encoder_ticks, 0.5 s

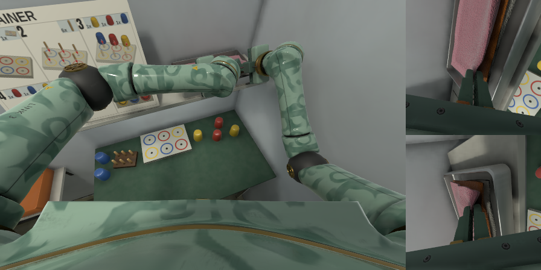R joints 34 9 -13 99 45 -88 115, 611 -158 457, 77 27 -58, -54 -20 -82, 5. L joints 78 5 -90 90 67 -125 53, 547 14 459, 78 27 -57, -54 -19 -82, 4. Torso joints 578. Base. Head 0 58. Camera 85 0 801, 53 0 -85, 0 -100 0
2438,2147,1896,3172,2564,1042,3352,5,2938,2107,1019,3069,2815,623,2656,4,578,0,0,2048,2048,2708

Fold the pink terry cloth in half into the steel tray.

2428,2153,1899,3184,2572,1040,3349,0,2932,2103,1014,3076,2815,603,2673,0,578,0,0,2048,2048,2708
